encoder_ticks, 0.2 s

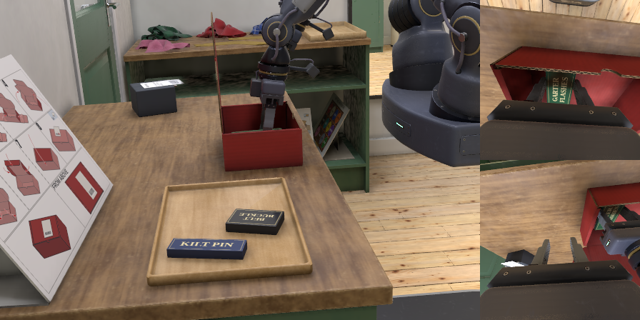R joints -14 15 -9 133 99 -19 -103, 425 -200 135, 50 0 -87, 1 100 0, 41. L joints -65 68 -44 97 34 34 10, 449 -51 31, 17 0 -99, 0 100 0, 53. Torso joints 488. Base. Camera 540 1277 407, -2 -95 -31, -100 4 -6
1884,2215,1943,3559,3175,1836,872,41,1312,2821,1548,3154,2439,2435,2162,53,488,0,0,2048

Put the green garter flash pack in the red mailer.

1884,2215,1943,3559,3175,1836,872,41,1323,2830,1560,3155,2445,2418,2157,48,489,0,0,2048
